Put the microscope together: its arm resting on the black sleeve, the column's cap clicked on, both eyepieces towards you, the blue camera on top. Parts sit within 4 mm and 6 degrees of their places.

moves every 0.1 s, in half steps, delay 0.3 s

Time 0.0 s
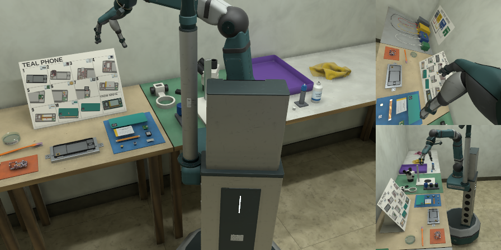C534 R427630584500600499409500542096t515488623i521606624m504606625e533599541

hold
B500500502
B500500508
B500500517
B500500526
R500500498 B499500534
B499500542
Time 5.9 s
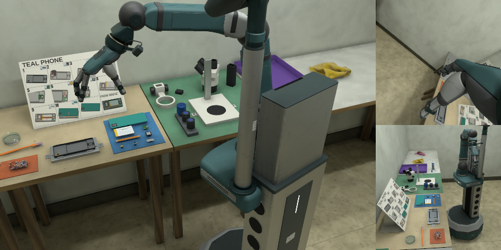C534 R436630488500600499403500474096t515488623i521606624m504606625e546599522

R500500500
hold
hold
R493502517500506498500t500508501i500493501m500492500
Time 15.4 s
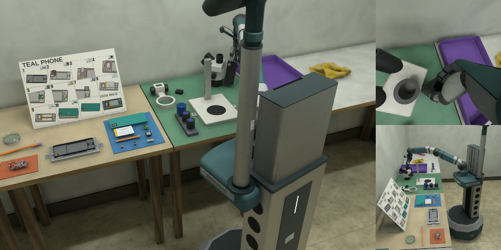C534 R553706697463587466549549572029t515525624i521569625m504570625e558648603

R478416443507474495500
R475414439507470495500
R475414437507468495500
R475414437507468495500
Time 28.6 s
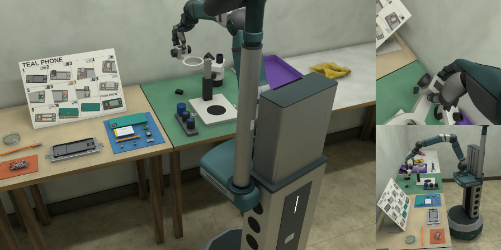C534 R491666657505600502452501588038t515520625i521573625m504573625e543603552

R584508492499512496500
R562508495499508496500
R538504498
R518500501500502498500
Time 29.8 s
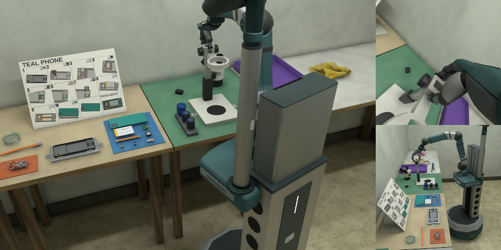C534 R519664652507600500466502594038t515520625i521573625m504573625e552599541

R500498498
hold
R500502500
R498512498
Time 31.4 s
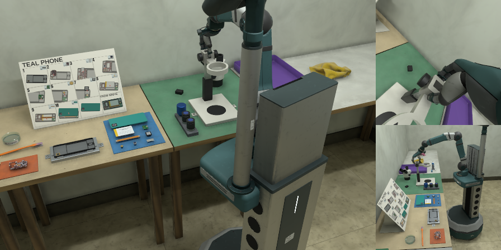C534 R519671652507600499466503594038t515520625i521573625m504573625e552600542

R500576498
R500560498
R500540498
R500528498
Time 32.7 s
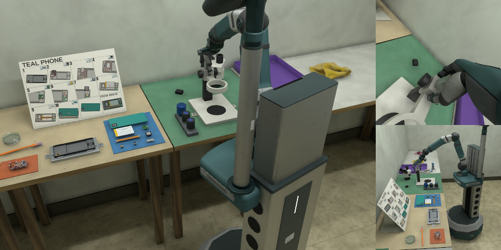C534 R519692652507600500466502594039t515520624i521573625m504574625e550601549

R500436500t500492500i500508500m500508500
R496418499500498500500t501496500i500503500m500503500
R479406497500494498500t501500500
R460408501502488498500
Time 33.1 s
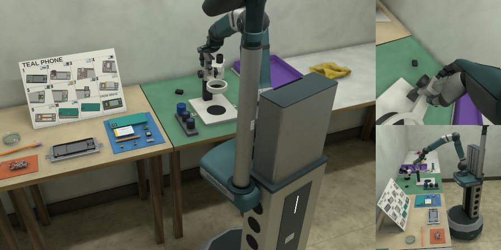C534 R519688652507600500466503594052t515513624i521580625m504580625e550601547

R439428510504482497500t500501500
R424458521505476495500
R427510537505476493500
R437556547507478493500
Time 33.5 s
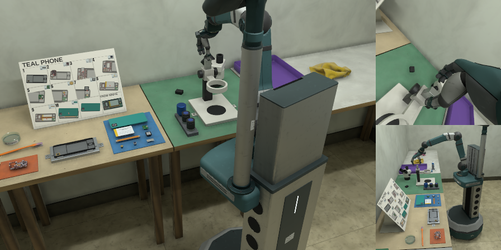C534 R515671652508600500462503592059t515509624i521584625m504584625e551600543

R448586552507482493500
R456592550507484493500
R458596550507484493500
R458596550507484493500
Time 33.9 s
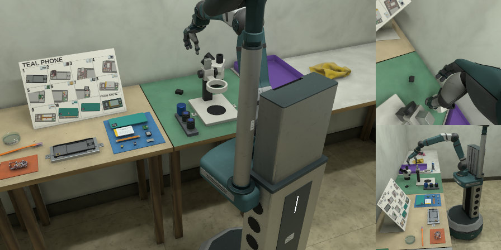C534 R502670659512599506447502585059t515510624i521583625m504584625e546603552

R460596550507484493500
R462594549509486494500
R462596551509486494500
R462596549509484492500
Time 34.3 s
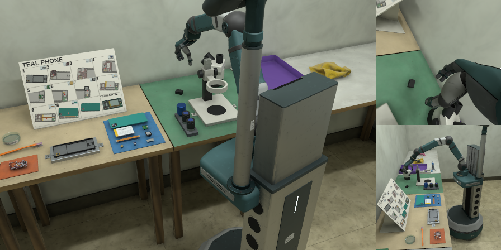C534 R493689669517598511438502578059t515510624i521583625m504584625e539610566

R461592547507484493500
R465584545507486495500
R476564535506490497500
R486542523506494497500
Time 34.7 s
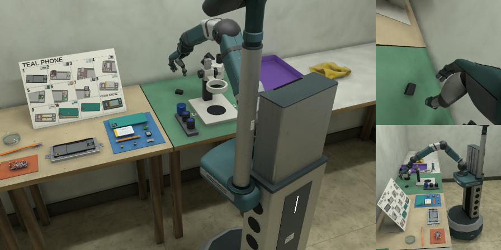C534 R485709680520596518430502571059t515510624i521583625m504584625e532622579

R494520511
hold
R498502498
R498500498500500500500
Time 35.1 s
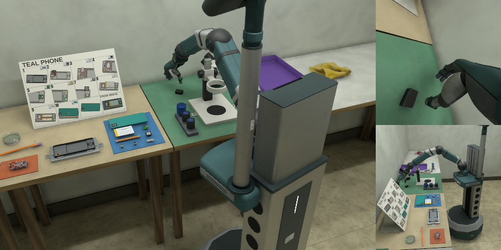C534 R480722687522595522425502566059t515510624i521583625m504584625e527633587

R500500500
hold
hold
hold
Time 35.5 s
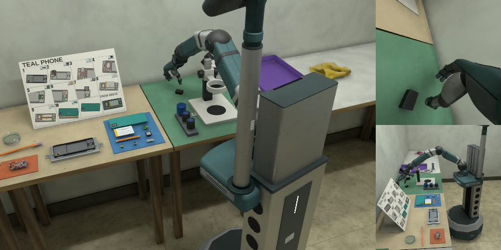C534 R479723688522595523424502565059t515510624i521583625m504584625e526633588

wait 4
R500512500t500505500i500495500m500495500
R498524500
R498534500i500495500m500495500
R498534500t500504500i500495500m500495500
R499530494t500504500
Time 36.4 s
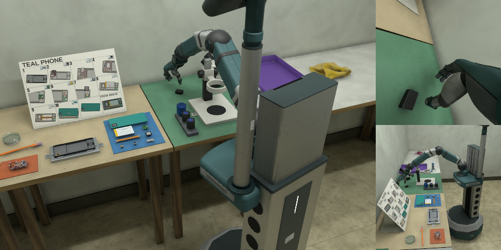C534 R480724688522595523424502565056t515511624i521582625m504582625e526634588

R496522490500500502500t500501500i500499500m500499500
R490510490499506506500t500506499i500495499m500498499
R488502490495512509500t499500500i500499500m500499500
R488500488492518514500t500505500i500497500m500498500
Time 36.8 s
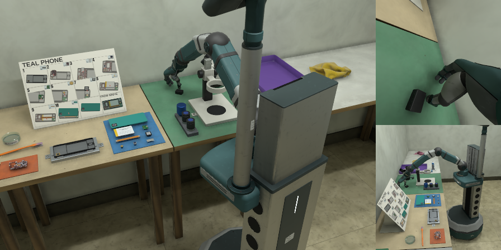C534 R479731687522595523424502565044t515517625i521576626m504576625e525636590

R487498486491524518500t500499500i500502500m500501500
R489498484489526520500i500502500m500501500
R491498483489526520500
R495498481489526520500
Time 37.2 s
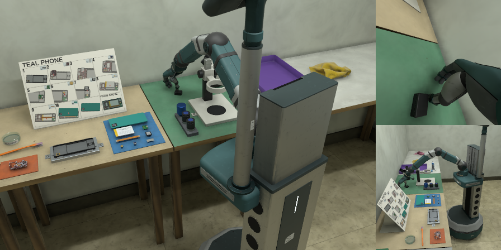C534 R477732685518597519429499571039t515519624i521573625m504574625e525636589

R499498480491526520500
R501498484493522515500
R502498489494516511500
R500488498
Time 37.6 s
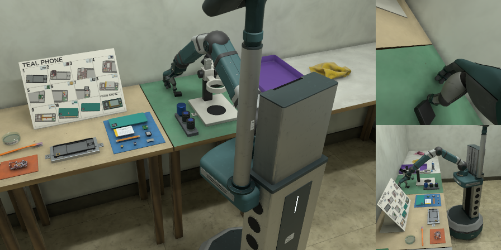C534 R475732681506599509444496583041t515519624i521575625m504575625e525634587

R500476502
R507470495500498498500
R517470481499496496500
R528472465499494492500
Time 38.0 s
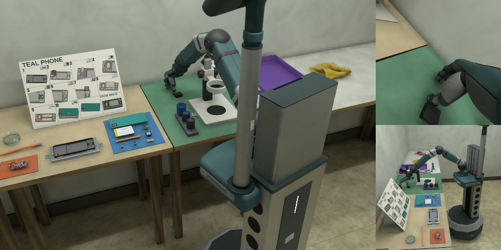C534 R475731679498600505455495589042t515519624i521575625m504575625e526632586

R535474457498492490500
R532480464498492490500
R524486474497494492500
R512494486
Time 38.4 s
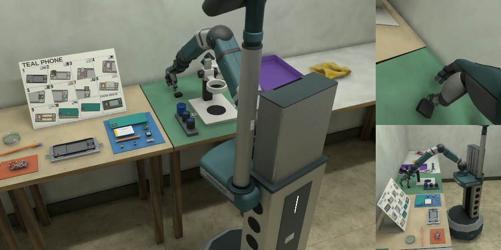C534 R478725675501600504452496588042t515519624i521575625m504575625e528626582

hold
hold
hold
hold
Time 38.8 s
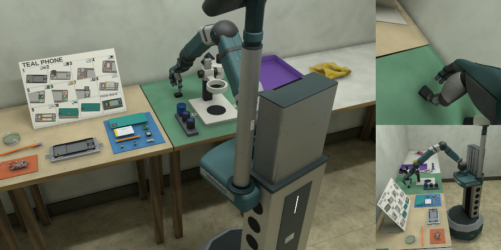C534 R483721669505600504449500586042t515519624i521575625m504575625e531621578

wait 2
R501512496
R505526493
R505536495
R504538497
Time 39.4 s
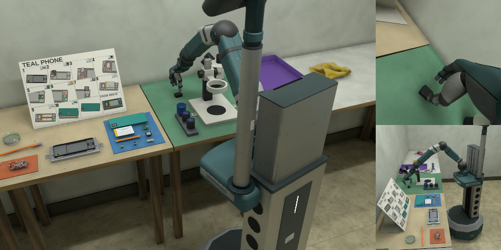C534 R483722669506600503449500586042t515519624i521575625m504575625e531621578

R502536498
R502530498
R500516500
hold
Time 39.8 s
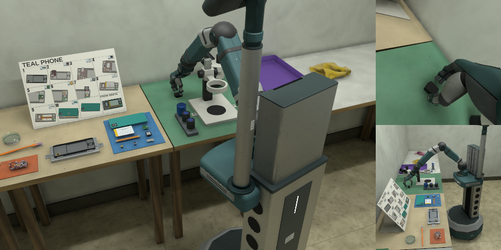C534 R484729668506600503449500586042t515519624i521575625m504575625e530623580

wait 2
Rt500505500i500495500m500495500
hold
R502500500i500495500m500495500
Rt500504500i500495500m500495500
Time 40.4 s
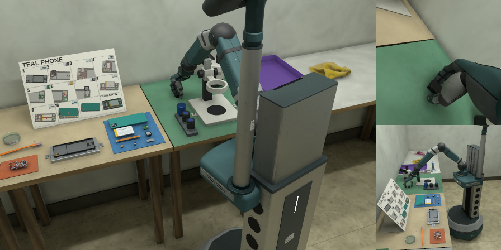C534 R484732668506600503449500586041t515519624i521575625m504575625e529625581

Ri500495500m500495500
Rt500503500i500495500m500495500
Rt500504500i500495500m500495500
Rt500499500i501500500m500495500
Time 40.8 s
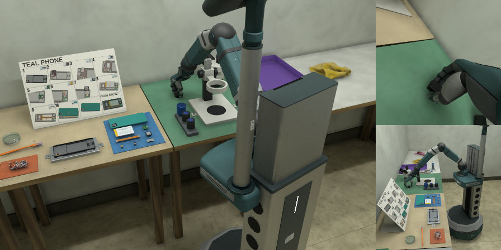C534 R484732668506600503449500586028t515524624i521568625m504568625e529625581

Rt500503499i500498499m500500499
Rt501508498i500495498m500499499
Rt501514497i499492498m500498499
Rm501496499
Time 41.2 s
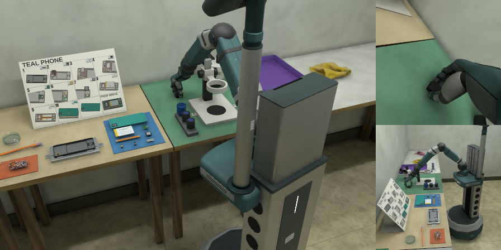C534 R484732668506600503449500586025t515524625i521565626m504563626e529625581

R500490502t501513497i500492498
R500474502
R504454499
R507434495500502500500m500495498
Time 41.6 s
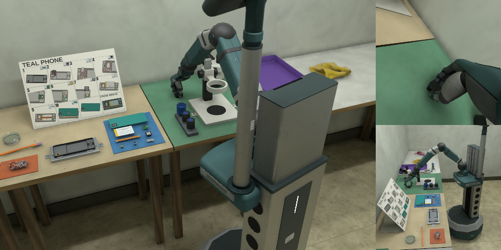C534 R484732668506600503449500586023t515527624i521564625m504564625e529625581

R515418491
R524406488500506502500
R530398487498508502500
R534394486498508502500
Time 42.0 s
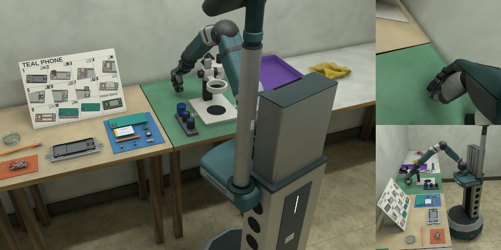C534 R485721668505600503449500586023t515527624i522564625m505564625e531621578

R532394486498506500500
R532396486498506500500
R534396486498506500500
R540400483498508500500
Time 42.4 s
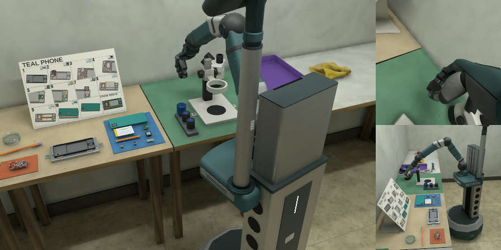C534 R491700665504600503454499589023t515527624i522564625m504564625e537612568

R549408477500508500500
R564420471500508500500
R577444466500510498500
R585474463499510496500
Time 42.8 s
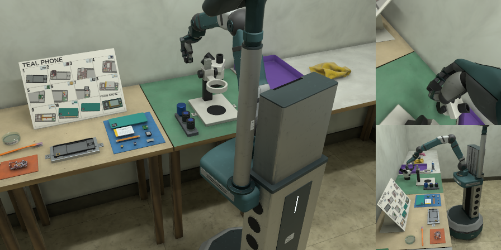C534 R498679661503600502458500591023t515527624i522564625m504564625e543605557

R573496467499508496500
R555508476499506496500
R534508488
R517506495
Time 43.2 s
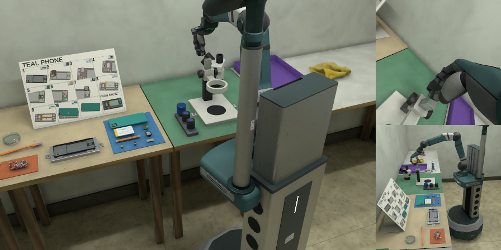C534 R514670654505600502464500593023t515527624i522564625m504564625e550601546

R508502499
R502500502
hold
hold
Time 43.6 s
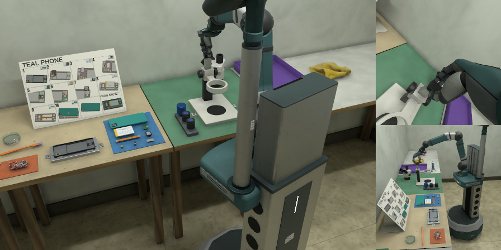C534 R519671651506600502466500594023t515527624i522564625m504564625e552599541

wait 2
R498508502
R499514504502498500500
R497518505
R498518502
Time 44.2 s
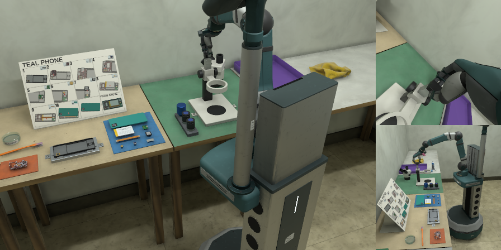C534 R520671652506600502466500594023t515527624i522564625m504564625e552599541

R500516500
R500514500
R500508500
hold
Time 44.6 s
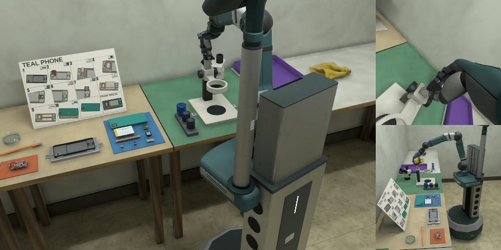C534 R519674652506600503465500594023t515527624i522564625m504564625e552600542

hold
hold
Rt502520494i499487495m500493497
R500502500t503528490i499482493m500490496
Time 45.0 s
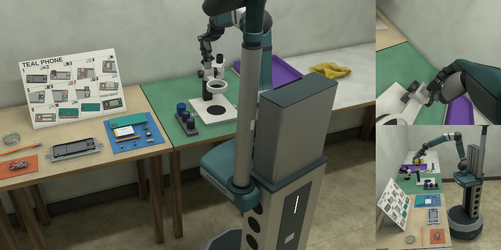C534 R519676652506600503465500594023t515527624i522564625m504564625e552600543

R500508500i499482493
R500514500t504529489
R500516500
R500520500i498482494
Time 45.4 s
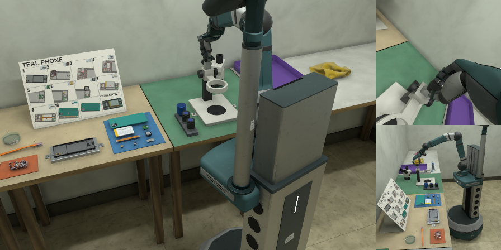C534 R519676652506600503465500594021t515527624i522563625m504563625e552600543

hold
hold
R500512500
R500504500
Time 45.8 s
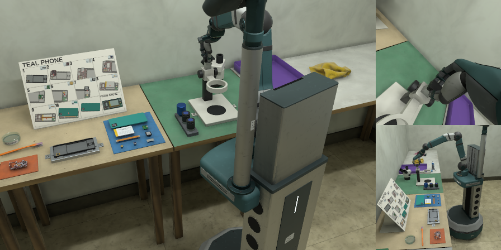C534 R519677652506600504465499594021t515527624i522563625m504563625e551600543

R500496500
R500490500
R500490500
hold
hold
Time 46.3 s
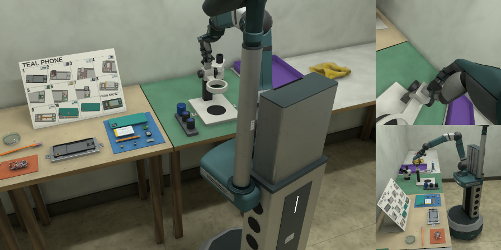C534 R519677652506600503465500594021t515527624i521563625m504564625e552600543

R500490500500500500500t502515496i499490497m500495498
R500488500t500501500i500500501m500499500
Rt500498500i500502500m500502500
R502488502t500497500i500504500m500504500
R503480508498502500500t500491499i500511499m500510499
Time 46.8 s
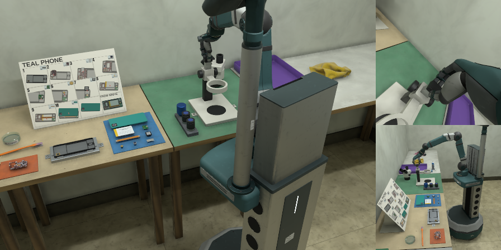C534 R519677652507600502465500594023t515527624i521564626m504564625e552600543

R507470517498508502500t500480500i500522499m500516500
R515468538497518509500t500474500i500527500m500522501
R523474561496528515500t500481500m500520501
R525482577497532517500m500514500
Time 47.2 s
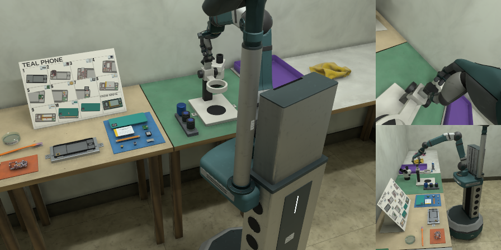C534 R519673653506600502466500594038t515519624i521572626m504572625e552600543

R526486581497534517500m500507499
R528490580497534519500
R526496579497534519500
R526506579499534520500
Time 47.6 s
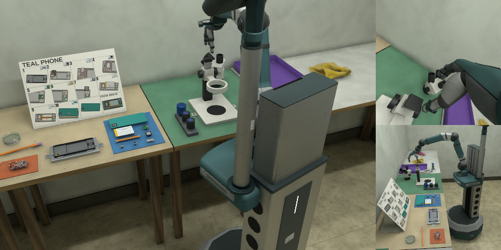C534 R523667666496600499485500599083t515497624i521596626m504595626e551602551

R523512577499534520500
R521518577499534520500
R519524576497534521500
R517530574497532521500
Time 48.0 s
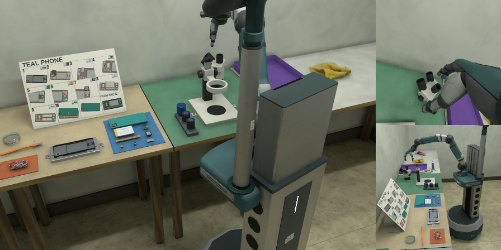C534 R527667682482598499509502600085t515497624i521596626m504596625e550608564

R517532574499532520500
R514536573500532522500
R514538573500534522500
R514538573500534522500
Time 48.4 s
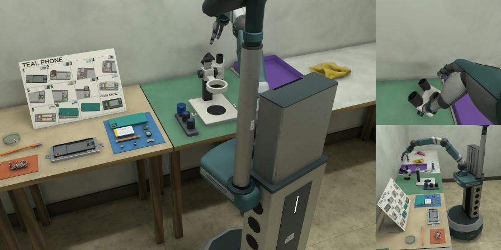C534 R530672698468595503532508594085t515497624i521596626m504596625e550617578

R514538573500532522500
R514536571501530520500
R513534565501528520500
R508526549501522516500
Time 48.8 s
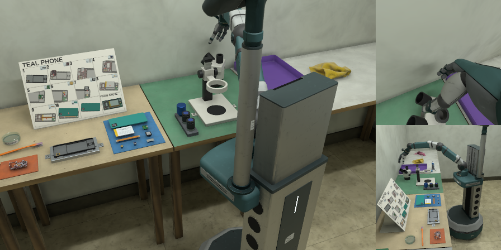C534 R532679713455589511552516584085t515497624i521596626m504596625e551630591

R505518532500516510500
R503508516
hold
hold
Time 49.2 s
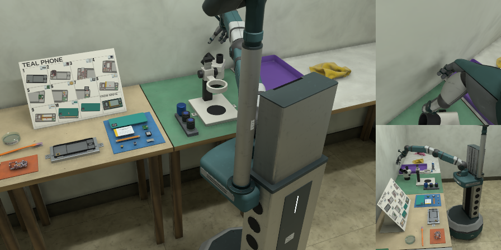C534 R534686726447583519564523574085t515497624i521596626m504596625e551649603

hold
hold
hold
R502500500
hold
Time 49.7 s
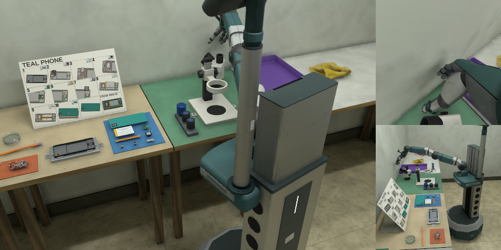C534 R534686727447582520565524572085t515497624i521596626m504596625e551655606

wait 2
R502516500
R502536502
R502556502
R500566500
